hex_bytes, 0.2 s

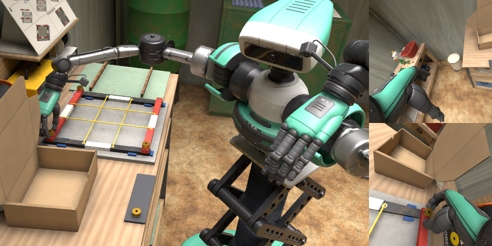R -382 778 1075, 0 100 1, -38 1 -92, 30, tips 15 24 125, 24 69 126, 7 70 125, -10 40 66, -22 39 59. L 235 433 559, 0 100 0, 80 0 59, 96, tips 15 12 123, 21 -106 124, 4 -106 125, -13 -107 122, -28 -104 102. Base. Camera 1701, 5 55 83, 100 -9 0

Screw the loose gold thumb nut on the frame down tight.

7FE8057F67FC7FC449AFA800800800800800800800800800800800800800800800800800800800800800000800800800800800800800800800800800800800800800800800800
